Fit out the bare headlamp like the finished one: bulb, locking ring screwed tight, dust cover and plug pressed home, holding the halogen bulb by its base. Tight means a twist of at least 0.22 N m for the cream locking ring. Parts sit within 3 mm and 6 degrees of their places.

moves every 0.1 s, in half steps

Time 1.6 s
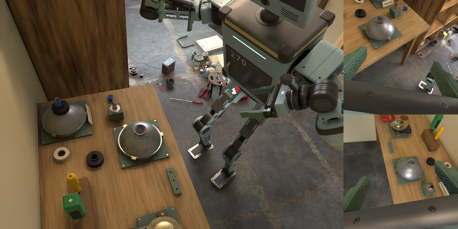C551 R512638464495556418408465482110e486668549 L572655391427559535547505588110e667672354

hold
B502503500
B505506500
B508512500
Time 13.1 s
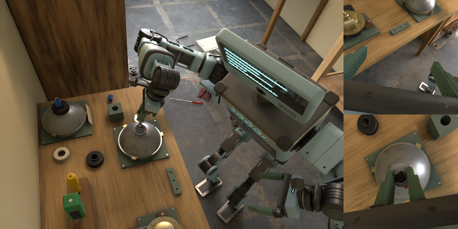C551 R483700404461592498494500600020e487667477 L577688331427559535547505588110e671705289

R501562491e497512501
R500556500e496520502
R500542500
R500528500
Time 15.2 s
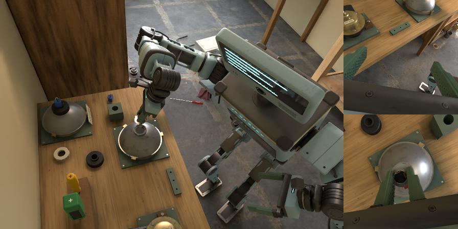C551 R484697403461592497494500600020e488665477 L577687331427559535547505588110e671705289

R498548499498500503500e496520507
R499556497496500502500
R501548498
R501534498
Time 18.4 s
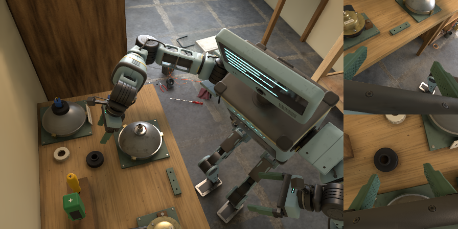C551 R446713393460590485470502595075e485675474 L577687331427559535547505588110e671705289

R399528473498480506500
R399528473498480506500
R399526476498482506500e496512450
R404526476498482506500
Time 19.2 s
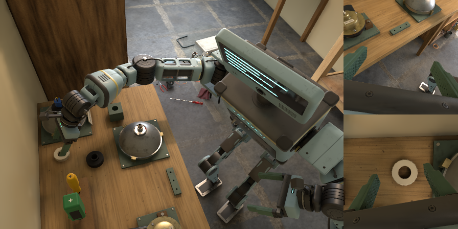C551 R408723383459588475448501585075e485682451 L577687331427559535547505588110e671705289

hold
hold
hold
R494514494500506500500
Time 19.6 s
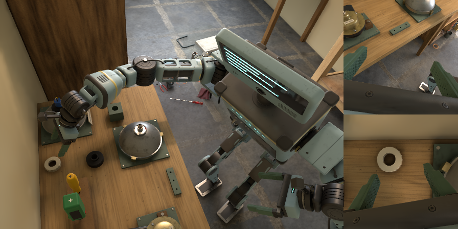C551 R408723383459588475447500585075e485682451 L577687331427559535547505588110e671705289

R490532486500512500500
R487552480500516500500
R487562480499518502500
R491554487499512502500
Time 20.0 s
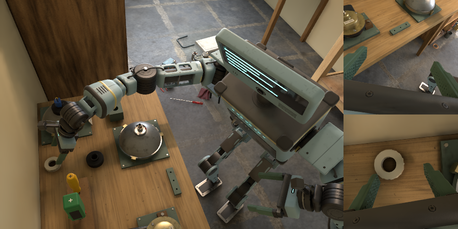C551 R405734379456587479458500591075e486687442 L577687331427559535547505588110e671705289

R496534495500504500500
R500518500
R499518502503500499460
R498516503503500499460
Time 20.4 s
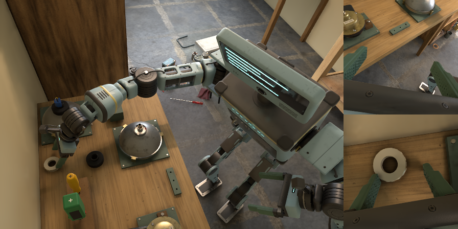C551 R405736378455587478459502591066e487688441 L577687331427559535547505588110e671705289

R498514506504500500460
R496514510506500499460
R497514508504500498460
R497518505
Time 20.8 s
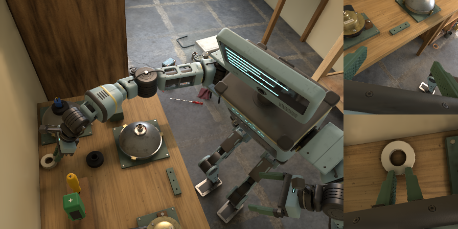C551 R405736379455587479459501591009e487688441 L577687331427559535547505588110e671705289

hold
hold
hold
hold
R500504500
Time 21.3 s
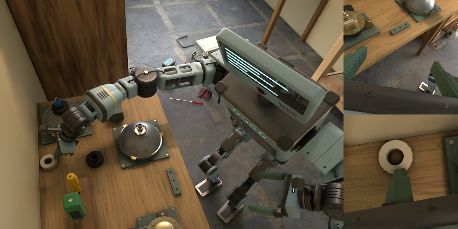C551 R405737379455587479459501591000e487688441 L577687331427559535547505588110e671705289

R498492499503500499540
R490478494498502506540
R480466487494502513540
R471472486493504519540
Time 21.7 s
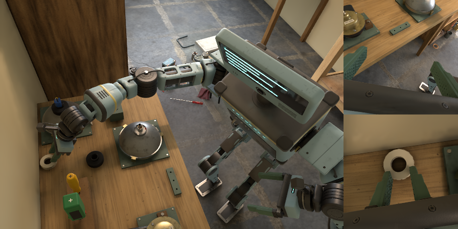C551 R402732377449583478460500592037e487687440 L577687331427559535547505588110e671705289

R468482484492504521540
R474492486493502515532
R485494490496502510500
R493496496
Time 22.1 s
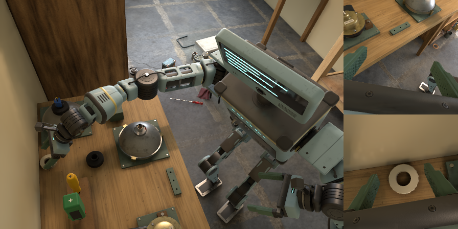C551 R397730375441577476463500593076e488687437 L577687331427559535547505588110e671705289

R497498501499500502500
hold
hold
hold
hold
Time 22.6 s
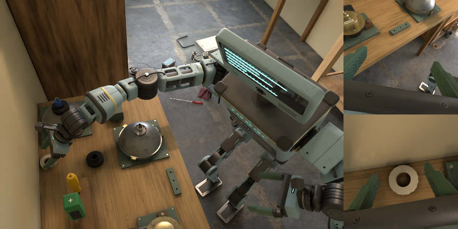C551 R397730375441577476462500593076e488687438 L577687331427559535547505588110e671705289

R500510500
R498520499
R499530497
R499532497
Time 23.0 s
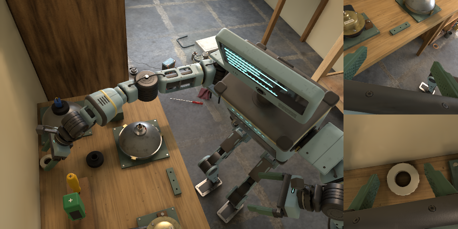C551 R396735374441577476462500593076e488689437 L577687331427559535547505588110e671705289

R500528500
R500520500
R500510500
hold
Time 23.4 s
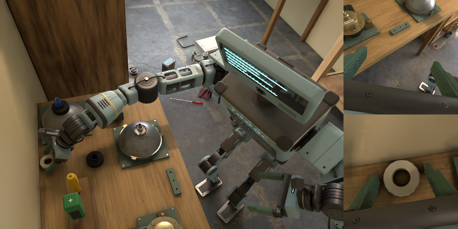C551 R396738374441577476462500593076e488692436 L577687331427559535547505588110e671705289

hold
R500500500500500500460
R500500500500500500460
R500500500500500500460
R500500500500500500460
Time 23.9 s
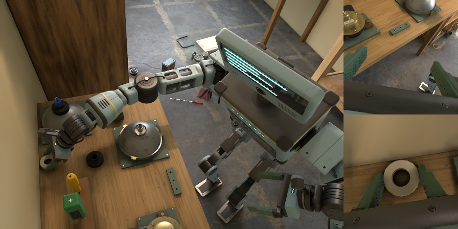C551 R396738374441577476462500593057e488692437 L577687331427559535547505588110e671705289

R500500500500500500490
R500500500500500500490
R500500500500500500490
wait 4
R500486500
R504470500
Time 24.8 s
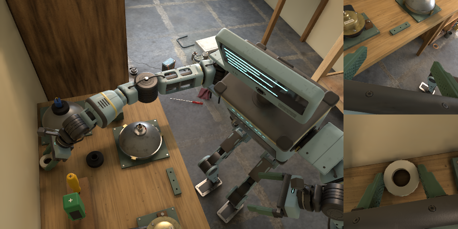C551 R396736374441577476462500593057e488691437 L577687331427559535547505588110e671705289

R520462506500494500500
R537462512501490498500
R550462518501488498500
R568464520502484497500
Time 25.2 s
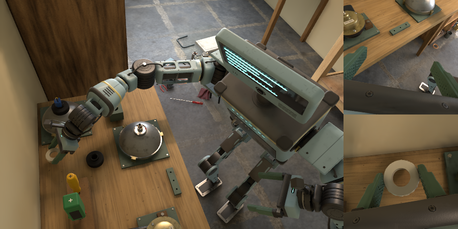C551 R406728377443577472455499590057e485686451 L577687331427559535547505588110e671705289

R582466524502480497500
R592466528500478496500e500474597
R595464530500476496500
R596464528502476497500
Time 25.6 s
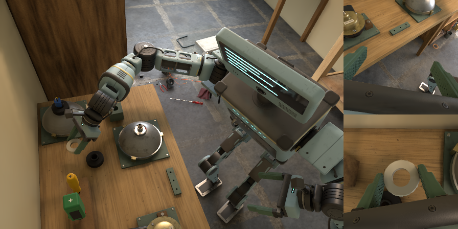C551 R426720384450578464441500581057e484681471 L577687331427559535547505588110e671705289

R595464525502476497500
R594464527501476498500
R596464528499476497500
R596464528499476497500
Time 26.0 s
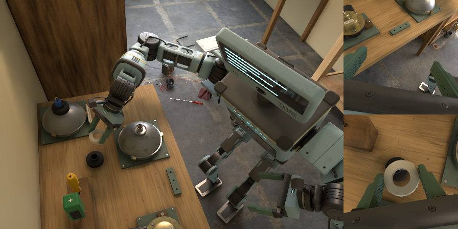C551 R447712390458579455428500569057e487679486 L577687331427559535547505588110e671705289

R596464528500474500500e521486556
R597464526499474502500
R597466526497476501500
R593470526497478501500
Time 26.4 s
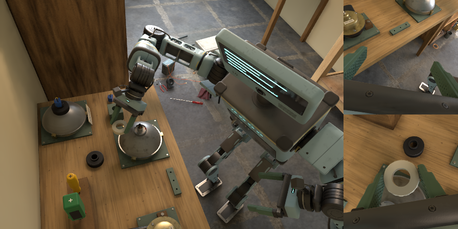C551 R468704396466578447416500555057e491678499 L577687331427559535547505588110e671705289

R585478526497478501500
R565488518497484501500
R541498510498490499500
R518502505500494500500
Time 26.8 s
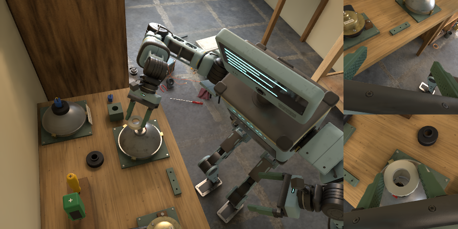C551 R480702400471577443411500546057e494679505 L577687331427559535547505588110e671705289

hold
R501500498
hold
R502500501
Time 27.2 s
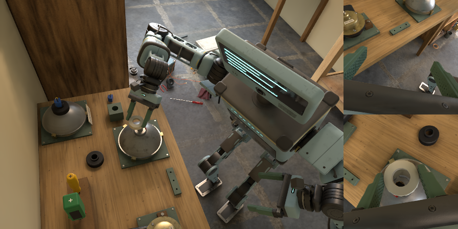C551 R480702400471576443411500545057e494679506 L577687331427559535547505588110e671705289

R510502504
R518506505
R518526505
R512546503
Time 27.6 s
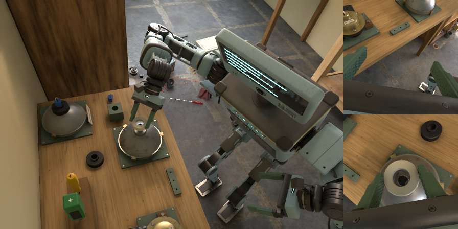C551 R484706401471576443411500545057e495680507 L577687331427559535547505588110e671705289

R503548502
R500540500
R500528500e502504504
R500518500e502498504
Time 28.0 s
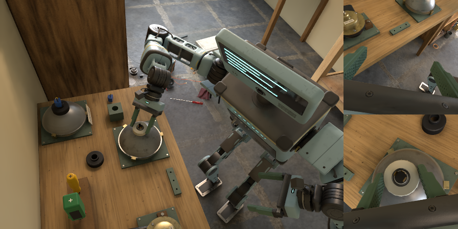C551 R484714401471576443411500545057e495682508 L577687331427559535547505588110e671705289

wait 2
L500500500
hold
R503502499500500500515
hold
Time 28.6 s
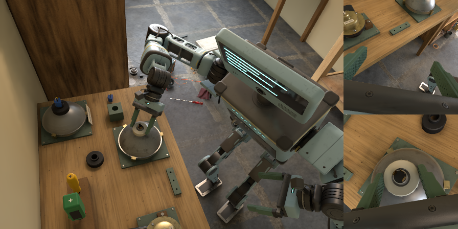C551 R484714401471576443411500545058e496682508 L577687331427559535547505588110e671705289

hold
hold
R497500501504500498500
R497502501521500490500
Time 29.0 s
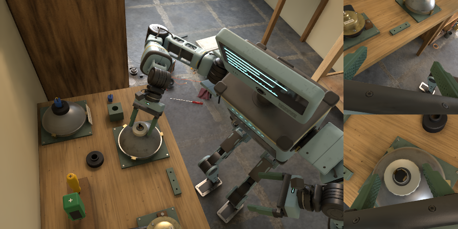C551 R484715401471577443411500545072e495682508 L577687331427559535547505588110e671705289

R499504502539498484500
R502504501544480490500
R502504501542458501500
R501502503541432510500
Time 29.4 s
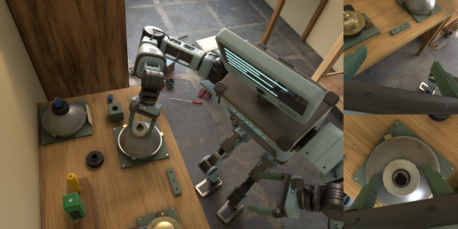C551 R484716401483592466405493529072e490677495 L577687331427559535547505588110e671705289

R501502503542412513500e485482453
R501502503538402510500
R501502503536400507500
R501502503535396501500e490488453
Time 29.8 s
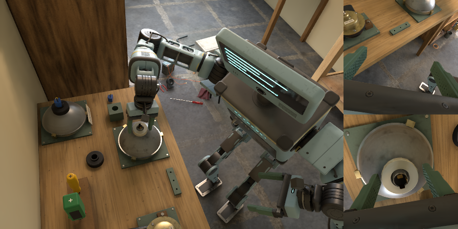C551 R484716402493599486411488457072e487674485 L577687331427559535547505588110e671705289

R501500503531394496500
R502500501521392497500
R502500501510392499500e496504483
R500500500503392502500
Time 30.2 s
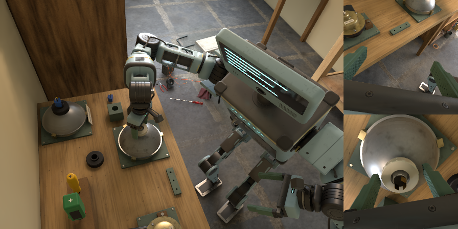C551 R484716402500600500471500404072e486674478 L577687331427559535547505588110e671705289

R500500500502392501500
R500500500502390501500e499506502
R500500500500392500500
R500500500500410500500
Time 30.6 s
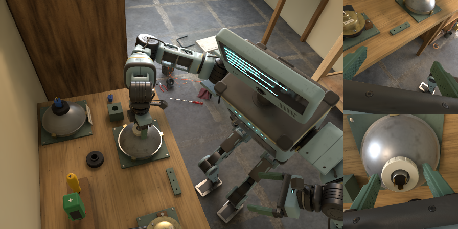C551 R484716402500600500542500409072e485675478 L577687331427559535547505588110e671705289

R500500500500434500460
R500500500500462500460
R500500500502486501460
R500500500500498500460e502492501
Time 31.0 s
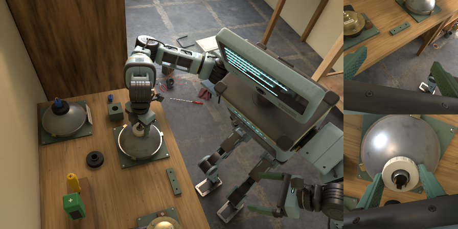C551 R484716402500600500576500435057e485676477 L577687331427559535547505588110e671705289

R500500500500502500490
R500500500502502501490
R500500500500500500490
hold
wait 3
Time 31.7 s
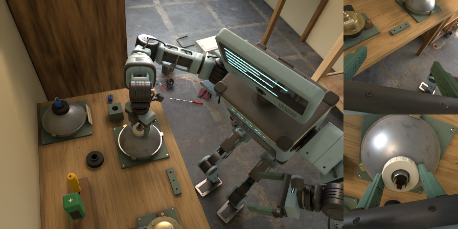C551 R484716402500600500576500435057e485676478 L577687331427559535547505588110e671705289

R500500500500522500500
R500500500500548500500
R500500500500574500500
R500500500500592500500e502490501
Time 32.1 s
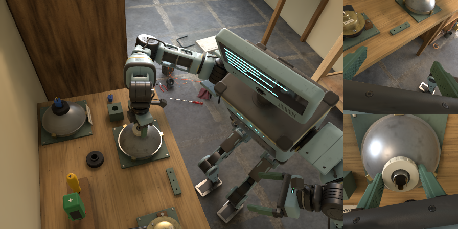C551 R484716402500600500542500409057e485675478 L577687331427559535547505588110e671705289

R500500500498600499500
R500500500498604499500
R500500500498604499500
R501500498497604501500e503490507
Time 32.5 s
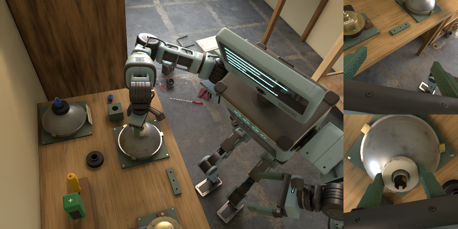C551 R484716403500600501465501406057e485674478 L577687331427559535547505588110e671705289

R501500498497604501500
R499500497497604501500
R499500497497604501500e503490507
R499500497496604502500
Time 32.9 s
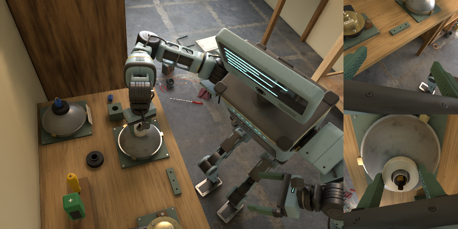C551 R484716403501600501409501459057e486672478 L577687331427559535547505588110e671705289

R499500497496602502500
R499500497496602502500
R498500499496604502500e503492507
R498500499496604502500
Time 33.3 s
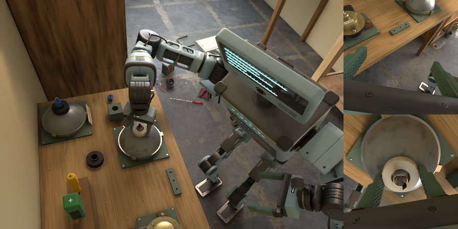C551 R485716403501600500407501536057e486670478 L577687331427559535547505588110e671705289

R498500499498604503500
R498500499499604502500e503488502
R498500499499604502500
R498500499499604502500
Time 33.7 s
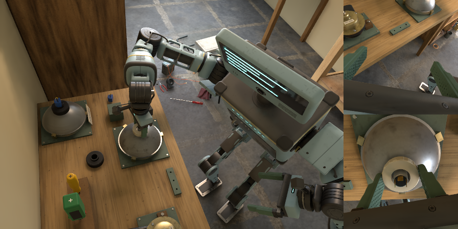C551 R485716402501600500460500592057e487668479 L577687331427559535547505588110e671705289

R498500499497604501500e503490502
R498500499497604501500
R498500499499604502500
R498500499497602501500e503488502
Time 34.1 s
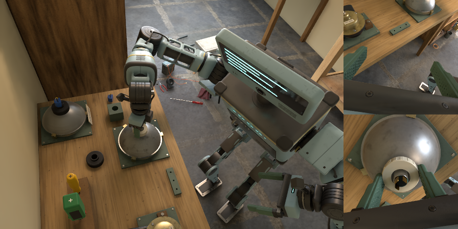C551 R485716402501600501537499593057e487667478 L577687331427559535547505588110e671705289

R498500499497602501500
R497500501498600503500
R497500501498582503500
R497500501498558503511
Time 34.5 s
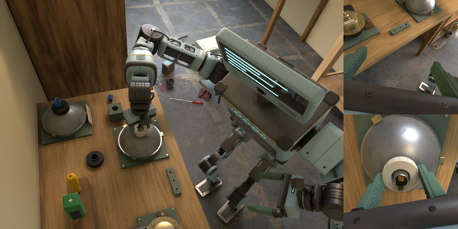C551 R485716402501600501587499550060e488665478 L577687331427559535547505588110e671705289

R497500501498532503500
hold
hold
R501500498500496500500
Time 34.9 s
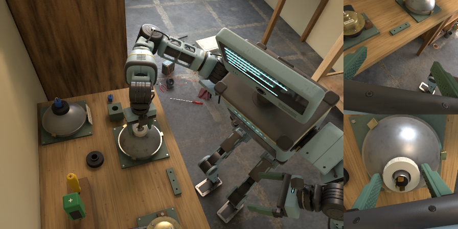C551 R484716402500600500591500542068e488665479 L577687331427559535547505588110e671705289

R500500500500478500500e502496501
R500500500500454500500
R500500500500428500500
R500502500502408501500
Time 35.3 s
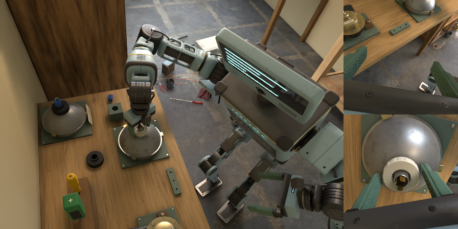C551 R484716402500600500565500576068e488665479 L577687331427559535547505588110e671705289

R500500500502398501500e498506499
R500500500503396499500
R500500500500398500500
R500500500500398500500
